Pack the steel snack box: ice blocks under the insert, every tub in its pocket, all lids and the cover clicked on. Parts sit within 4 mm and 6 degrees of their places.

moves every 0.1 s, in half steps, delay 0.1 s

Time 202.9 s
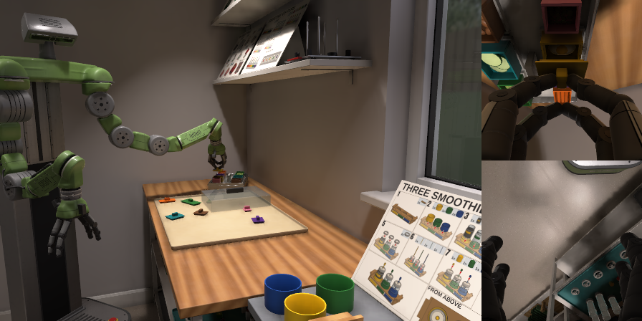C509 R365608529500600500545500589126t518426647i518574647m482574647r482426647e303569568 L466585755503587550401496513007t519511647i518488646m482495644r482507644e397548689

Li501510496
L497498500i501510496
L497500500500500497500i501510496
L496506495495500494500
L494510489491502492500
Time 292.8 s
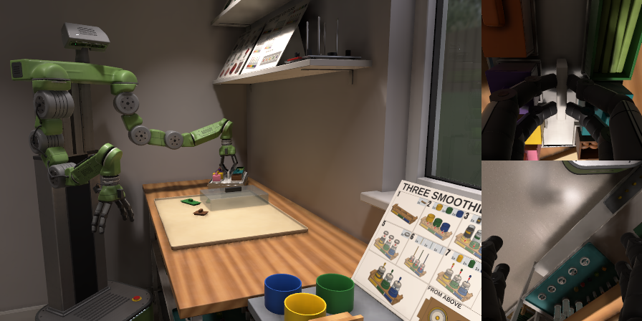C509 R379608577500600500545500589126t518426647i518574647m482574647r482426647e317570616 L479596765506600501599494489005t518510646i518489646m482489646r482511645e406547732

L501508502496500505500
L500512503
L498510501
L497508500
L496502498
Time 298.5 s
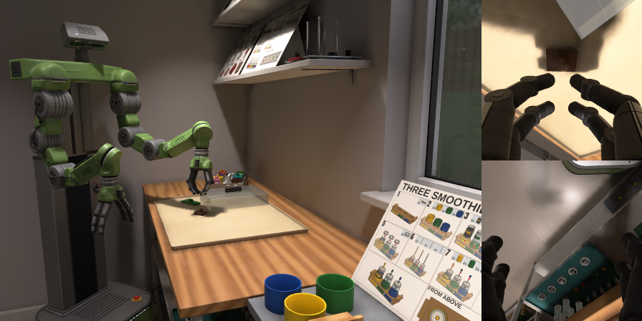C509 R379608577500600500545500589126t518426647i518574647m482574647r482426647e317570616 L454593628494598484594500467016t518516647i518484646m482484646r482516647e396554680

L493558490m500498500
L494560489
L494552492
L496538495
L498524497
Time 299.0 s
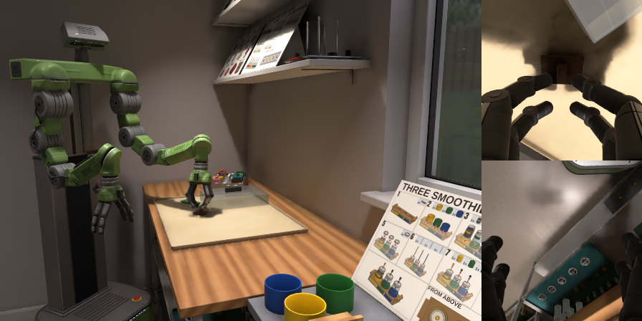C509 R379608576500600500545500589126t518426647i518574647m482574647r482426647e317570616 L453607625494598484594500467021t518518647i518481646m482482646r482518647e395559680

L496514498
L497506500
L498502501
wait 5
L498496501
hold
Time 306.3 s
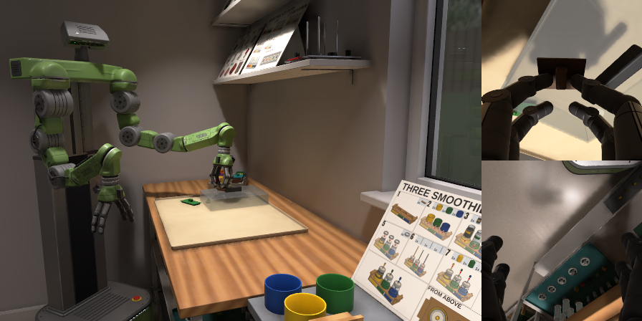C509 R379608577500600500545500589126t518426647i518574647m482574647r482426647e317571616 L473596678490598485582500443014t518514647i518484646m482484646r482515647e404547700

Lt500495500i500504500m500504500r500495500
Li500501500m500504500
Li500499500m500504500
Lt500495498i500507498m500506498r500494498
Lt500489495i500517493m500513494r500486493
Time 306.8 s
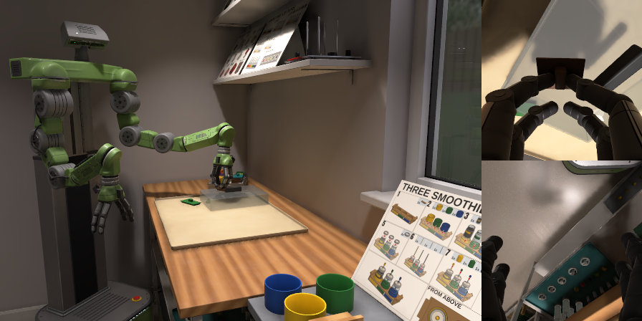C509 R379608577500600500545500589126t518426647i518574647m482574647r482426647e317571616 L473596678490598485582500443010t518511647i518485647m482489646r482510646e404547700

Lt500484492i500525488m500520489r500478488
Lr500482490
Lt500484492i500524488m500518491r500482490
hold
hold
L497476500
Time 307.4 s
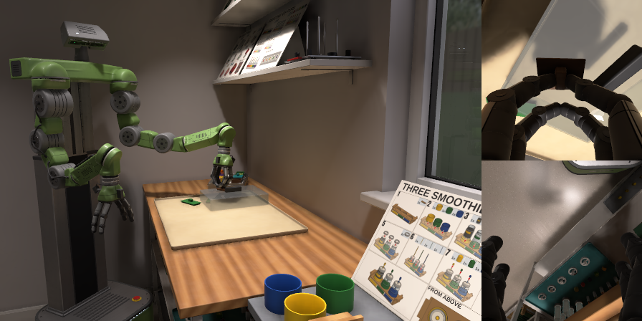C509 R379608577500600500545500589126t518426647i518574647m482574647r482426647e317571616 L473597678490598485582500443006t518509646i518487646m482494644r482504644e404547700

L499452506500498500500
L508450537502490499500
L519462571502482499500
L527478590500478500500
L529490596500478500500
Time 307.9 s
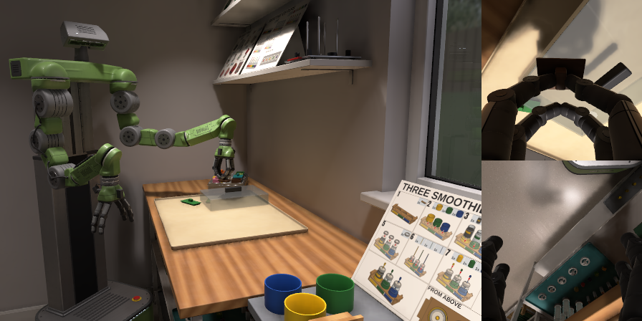C509 R379608577500600500545500589126t518426647i518574647m482574647r482426647e317571616 L476587688492598485587500451006t518509646i518487646m482494644r482504644e405542703

L529498599500476500500
L527500598502476499500
L526498596502476499500
L526498596502476499500
L527498598502476499500
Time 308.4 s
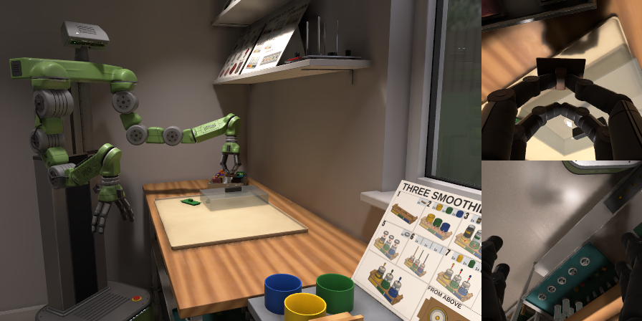C509 R379608577500600500545500589126t518426647i518574647m482574647r482426647e317571616 L484587714495598483596500471006t518509646i518487646m482494644r482504644e411540714

L528498595503478498500
L521498580503480498500
L515498559502484499500
L506498531
L502496509
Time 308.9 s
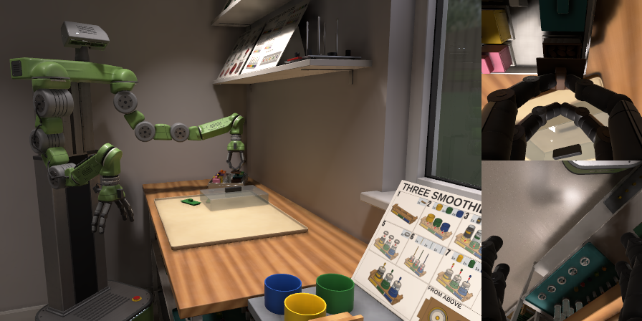C509 R379608577500600500545500589126t518426647i518574647m482574647r482426647e317571616 L490587735498598483599500489006t518509646i518487646m482494644r482504644e418536725

hold
L496496498502500499500
L496498498
L497498500502500499500
L497502500504500495500
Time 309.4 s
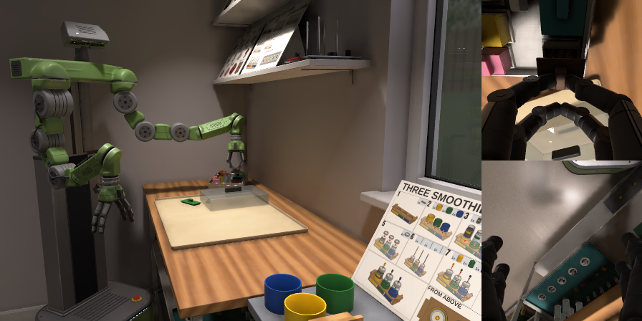C509 R379608577500600500545500589126t518426647i518574647m482574647r482426647e317571616 L490587735498599484599500489006t518509646i518487646m482494644r482504644e418536725

L496506501508498491500
L494510499510498487500
L496512498510500487500
L498516497508500491500
L498520497
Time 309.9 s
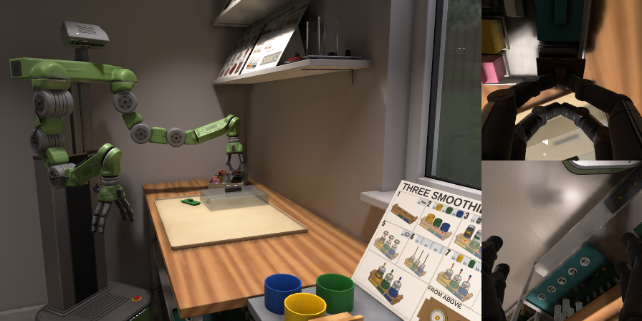C509 R379608577500600500545500589126t518426647i518574647m482574647r482426647e317571616 L490590736508599492599491489006t518509646i518487646m482494644r482504644e412544722

L499518498500498497500
L499514498
L497514500
L496516498
L494508495
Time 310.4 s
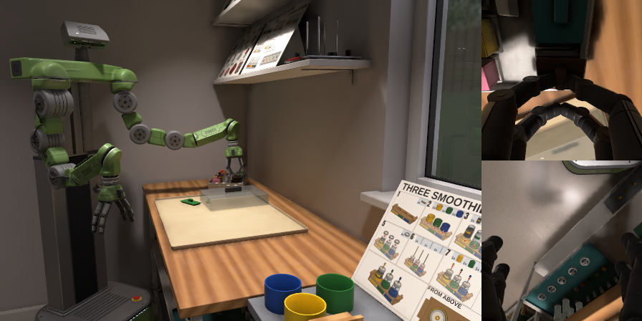C509 R379608577500600500545500589126t518426647i518574647m482574647r482426647e317571616 L491595735509599492599490490006t518509646i518487646m482494644r482504644e411546722

L490502493498500501500
L493500498492500509500
L501502504482500516500
L504502505485500514500
L501504502492500506500
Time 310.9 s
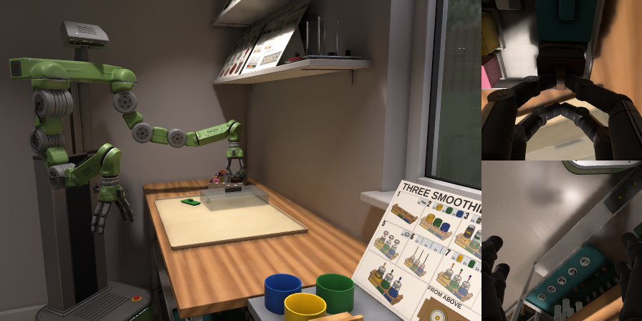C509 R379608577500600500545500589126t518426647i518574647m482574647r482426647e317571616 L490597735501599484599497490006t518509646i518487646m482494644r482504644e414544724

L498512501
L497522500
L496522498
L497520500
L497520500
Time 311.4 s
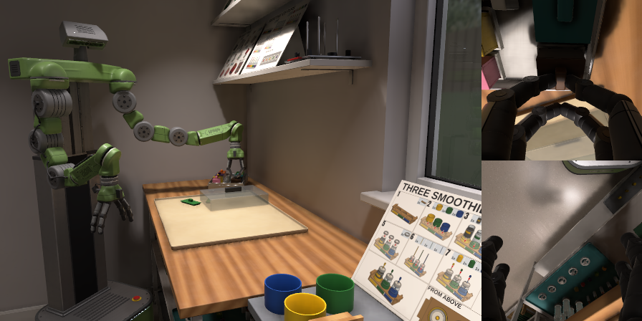C509 R378608576500600500545500589126t518426647i518574647m482574647r482426647e318571616 L490597735501599483600497490006t518509646i518487645m482494644r482504644e416542725

hold
Lt501488494i500518492m500513493r500486493
L497514500t500496498i500507498m500505498r500495498
L496508498t500501500i500500501m500499500r500501500
L496504498t500502500i500499500m500499500r500501500
L497502500i500498501m500498500r500502500
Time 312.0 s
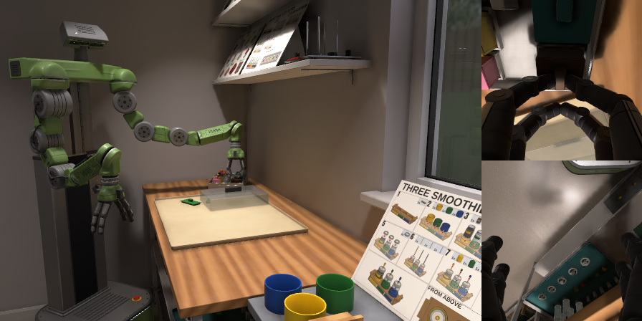C509 R379608577500600500545500589126t518426647i518574647m482574647r482426647e318571616 L490597735501599483600498490007t518510646i518486645m482493644r482505644e416542725

L497500500t500502500i500497500
L496494498t500506501i500494501m500495500r500507500
L498474494500498500500t500508501i500492501m500493501r500509501
L506454488500494500500i500494501m500493502r500509502
L520458467496482501500t500502500i500499501m500495502r500506502
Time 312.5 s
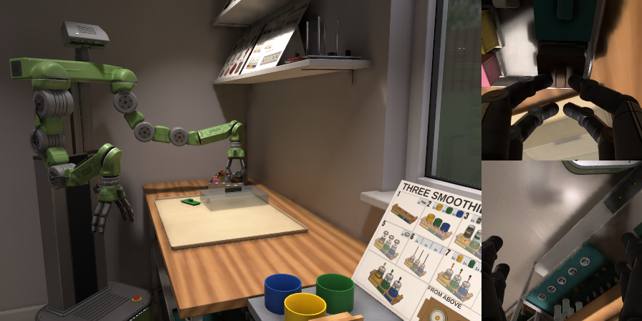C509 R379608577500600500545500589126t518426647i518574647m482574647r482426647e317571616 L491595734500598483600498491019t518516646i518481646m482488645r482511645e416541725

L532476443493472500500i500503500m500497501
L532490427493466500500i500504500
L522498420494464499500m500498500r500501500
L500502412493466498500r500501500
L480502405493466498500
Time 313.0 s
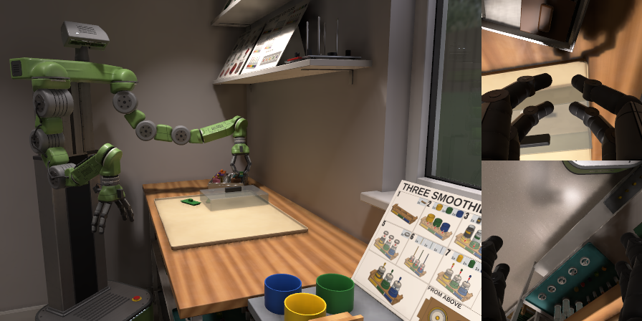C509 R379608577500600500545500589126t518426647i518574647m482574647r482426647e317571616 L498590717505597478598499519020t518518646i518482646m482482646r482517646e418543717

L460500405493468498500
L446500410494472499500
L435502419494476499500
L429502424494478499500
L422502429494480499500
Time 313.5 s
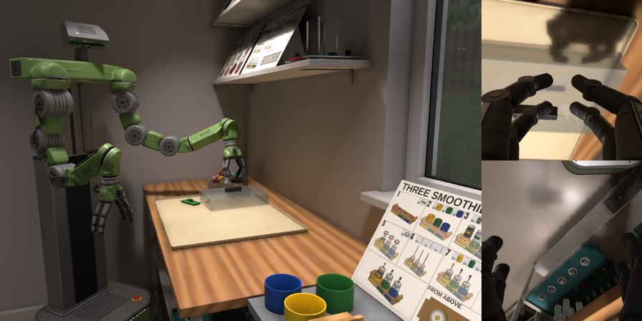C509 R379608577500600500545500589126t518426647i518574647m482574647r482426647e317571616 L488591695513596476590499543020t518518646i518482646m482482646r482518646e406554709

L417502435494482499500
L414502440497482500500
L409502444497482500500
L407502448496482501500
L405504455496482501500
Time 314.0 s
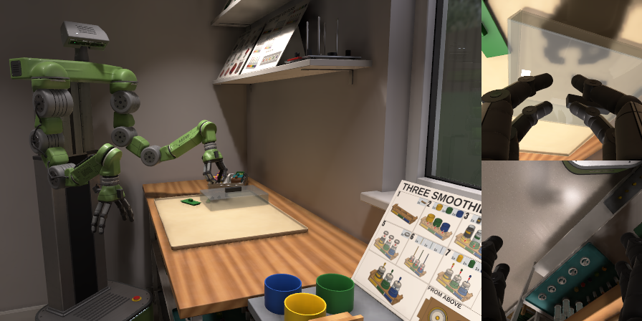C509 R379608577500600500545500589126t518426647i518574647m482574647r482426647e317571616 L466591678519595476581498559020t518518646i518482646m482482646r482518646e385564703

L404504461497484500500
L405504465497484500500
L416502474497486500500
L437502483497490500500
L464502492
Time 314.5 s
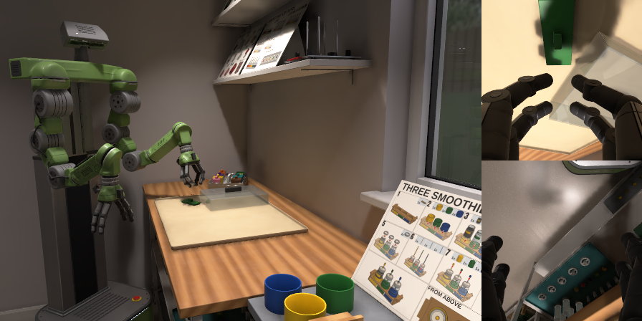C509 R379608577500600500545500589126t518426647i518574647m482574647r482426647e318571616 L440591667525594477570499572020t518518646i518482646m482482646r482518646e360571706

hold
hold
hold
L498516514
L498534527
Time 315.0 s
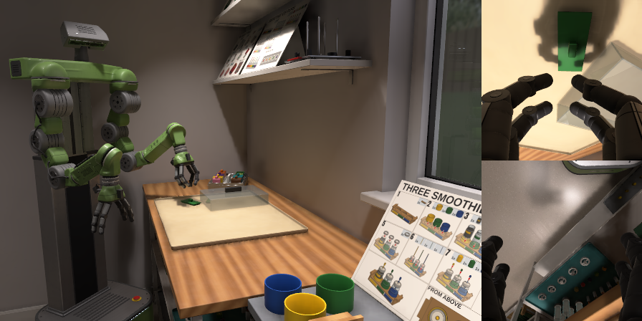C509 R379608577500600500545500589126t518426647i518574647m482574647r482426647e318571616 L437592666525594477569500572020t518518646i518482646m482482646r482518646e360571706

L503552523500498500500
L509562511
L510554500
L509538495500500500500
L506524495
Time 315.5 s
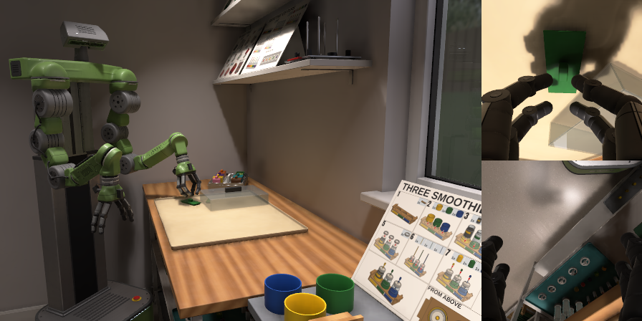C509 R379608577500600500545500589126t518426647i518574647m482574647r482426647e318571616 L439605670525594477569500573020t518518646i518482646m482482646r482518646e356574708

L502518496
hold
hold
hold
Lt501498500i500502500m500502500r500498500
Lt501496500i500504500m500504500r500496500
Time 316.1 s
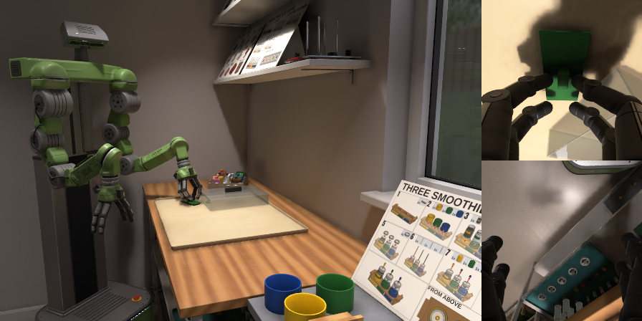C509 R379608577500600500545500589126t518426647i518574647m482574647r482426647e318571616 L440609669525594477569500573020t518518646i518482646m482482646r482517646e356575708

Lm500504500
Lt500496500i500504500m500504500r500496500
Lt500496500i500504500m500504500r500496500
Lt500496500i500504500m500504500r500496500
L498500501t500498499i500503499m500503499r500497499
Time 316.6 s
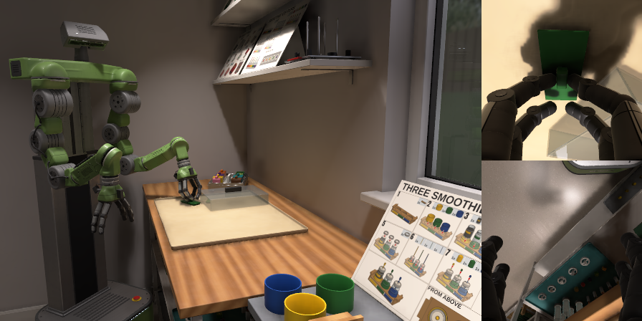C509 R379608577500600500545500589126t518426647i518574647m482574647r482426647e318571616 L440609669525594477569500573010t519513647i518487646m482487646r482512646e356575708

Lt500492496i500512495m500511495r500489495
Lt500486493i500521489m500519490r500481490
Lt500484492i500523488m500519489r500481489
Li500523489m500517491r500483491
hold
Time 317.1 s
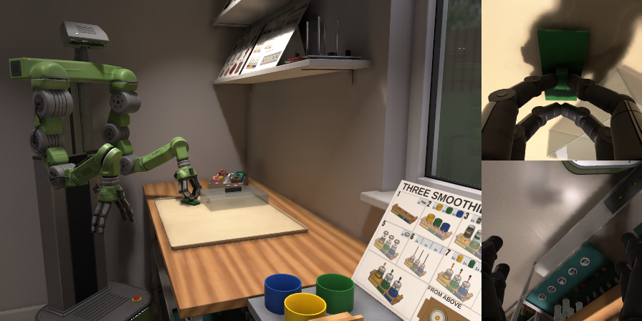C509 R379608577500600500545500589126t518426647i518574647m482574647r482426647e318571616 L440609669525594477569500573006t519511646i518489646m482494643r482505643e356575708

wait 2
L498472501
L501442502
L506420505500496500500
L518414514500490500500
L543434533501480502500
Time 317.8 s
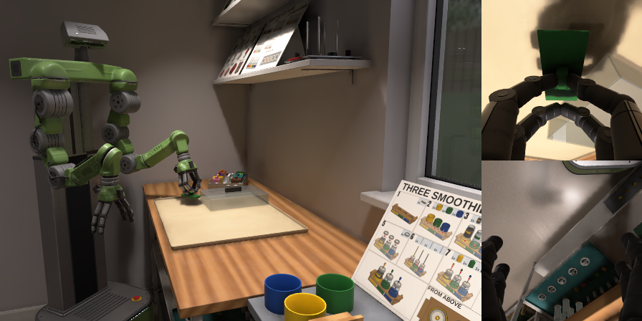C509 R379608577500600500545500589126t518426647i518574647m482574647r482426647e318571616 L441596670526594477567500574006t519511646i518489646m482494643r482505643e361572706

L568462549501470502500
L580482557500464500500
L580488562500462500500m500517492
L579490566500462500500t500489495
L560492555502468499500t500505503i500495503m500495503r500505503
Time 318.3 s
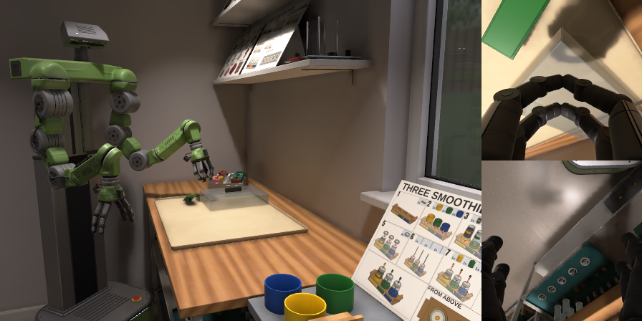C509 R379608577500600500545500589126t518426647i518574647m482574647r482426647e318571616 L458589682529594484546501589000t519506643i518495643m482494643r482505643e374569704

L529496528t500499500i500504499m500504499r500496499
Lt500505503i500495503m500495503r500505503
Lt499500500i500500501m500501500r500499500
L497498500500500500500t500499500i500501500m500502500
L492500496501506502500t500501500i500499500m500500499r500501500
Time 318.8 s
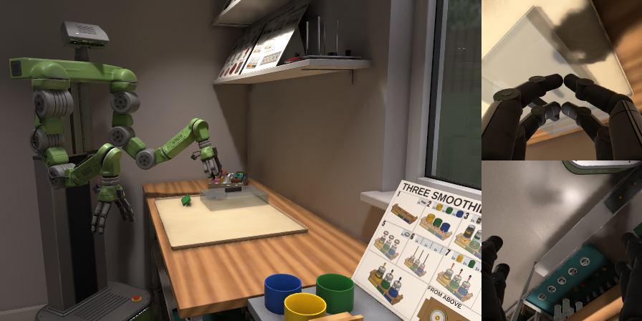C509 R379608577500600500545500589126t518426647i518574647m482574647r482426647e317571616 L466588689532594489533500594001t519510646i518493646m482492646r482508646e380568705

L481504492501516504500t500511501i500489501m500489501r500511501
L469508486503526508500t500518501i500480501m500481501r500520501
L463508481506532511500t500517501i500480501m500480501r500520501
L459510479506534511500
L457510477506536511500r500506500
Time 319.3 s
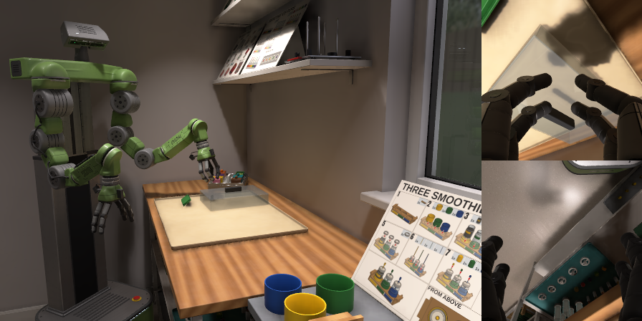C509 R379608577500600500545500589126t518426647i518574647m482574647r482426647e318571616 L459590686523596487551500586035t518526647i518475647m482475647r482525647e378566704

L457510477507536510500
L459510479509536511500
L457510477510536510500
L457510477509536508500
L457510477509536508500
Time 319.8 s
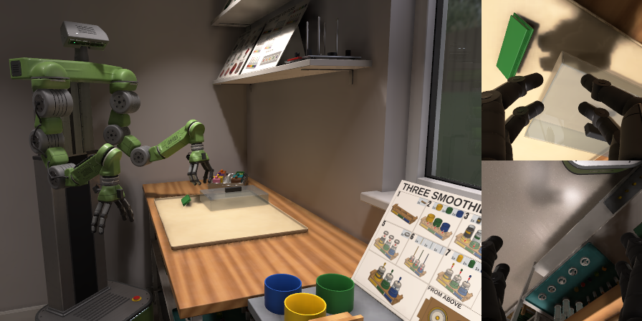C509 R379608577500600500545500589126t518426647i518574647m482574647r482426647e318571616 L449592680511599488575500567041t518529647i518471647m482471646r482529647e374563704

L457512477510536507500
L457512477510536507500
L457510477510536507500
L463508481511532504500
L468508484510526503500
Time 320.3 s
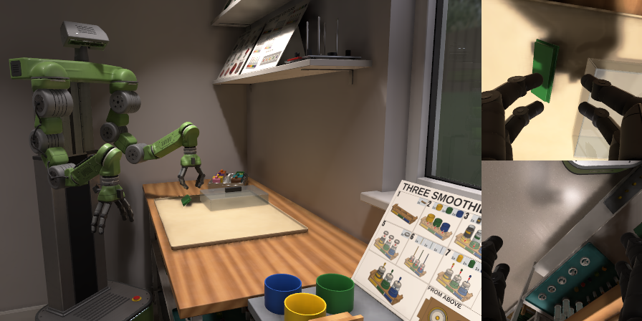C509 R379608577500600500545500589126t518426647i518574647m482574647r482426647e318571616 L438596674502600496592500538041t518529647i518471647m482471646r482529647e369560703

L480504490504516502500
hold
hold
L494524499500500500500
L490546497500502500500
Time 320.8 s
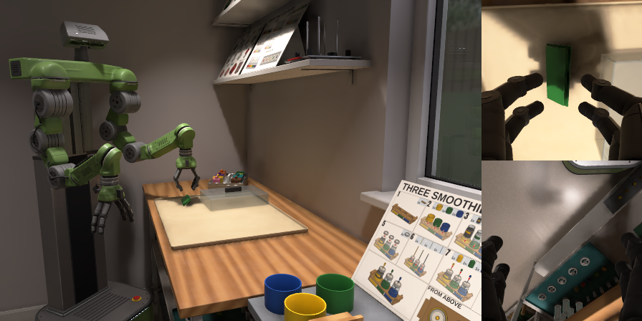C509 R379608577500600500545500589126t518426647i518574647m482574647r482426647e318571616 L433597672500600500597500526041t518529647i518471647m482471646r482529647e367559703

L490552497
L494544499
L498534501
L498522501
L490510500
